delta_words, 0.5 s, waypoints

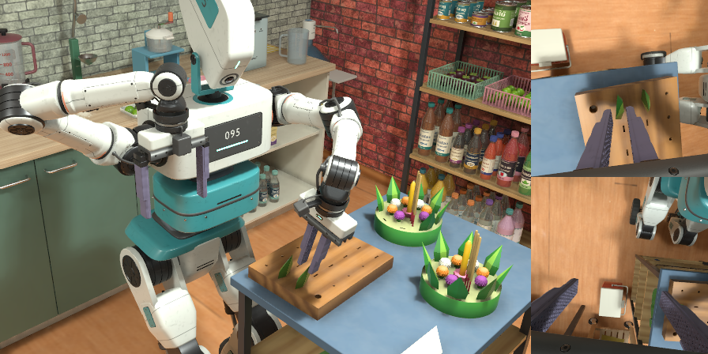R -170 645 1129, 0 100 0, 75 0 66, 128. L 120 805 1145, -18 97 18, -69 -25 68, 22. Base. Camera 1752, 1 46 89, 100 -3 0

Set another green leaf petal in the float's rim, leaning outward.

R right 0 L left 8 down 43 away 7 tipaway 0 B500500500
